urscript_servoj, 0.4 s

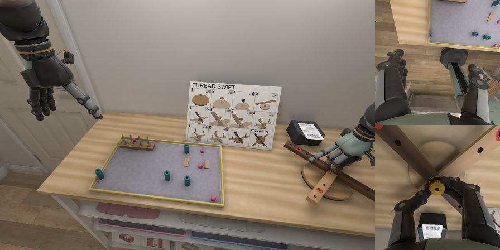R joints 108 51 -122 63 -79 18 3, 593 -506 99, 0 1 -100, -14 99 1, 21, tips 0 -20 144, 23 14 145, 0 19 146, -23 87 142. L joints -15 143 25 103 -76 49 -141, 471 366 355, 0 0 -100, 0 -100 0, 126, tips 0 76 145, 23 -74 147, 0 -74 147, -23 -74 147. Torso joints 728. Base. Camera 141 9 615, 77 9 -64, 11 -99 0
servoj([1.8790, 0.8868, -2.1262, 1.0936, -1.3737, 0.3218, 0.0482]) # right
rq_move(212) # right
set_thumb([0.000, -0.020, 0.144]) # right
set_index([0.023, 0.014, 0.145]) # right
set_middle([0.000, 0.019, 0.146]) # right
set_ring([-0.023, 0.087, 0.142]) # right
servoj([-0.2590, 2.4982, 0.4340, 1.7939, -1.3214, 0.8574, -2.4654]) # left
rq_move(0) # left
set_thumb([0.000, 0.076, 0.145]) # left
set_index([0.023, -0.074, 0.147]) # left
set_middle([0.000, -0.074, 0.147]) # left
set_ring([-0.023, -0.074, 0.147]) # left
set_torso([0.728])
set_base([0.000, 0.000, 0.0000])

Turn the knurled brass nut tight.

servoj([1.8952, 0.8963, -2.1484, 1.1032, -1.3687, 0.3273, 0.9241]) # right
rq_move(242) # right
set_thumb([0.000, -0.010, 0.140]) # right
set_index([0.023, 0.009, 0.143]) # right
set_middle([0.000, 0.009, 0.143]) # right
set_ring([-0.023, 0.089, 0.140]) # right
servoj([-0.2564, 2.4993, 0.4331, 1.7926, -1.3236, 0.8600, -2.4684]) # left
set_torso([0.726])
set_base([0.000, 0.000, 0.0002])
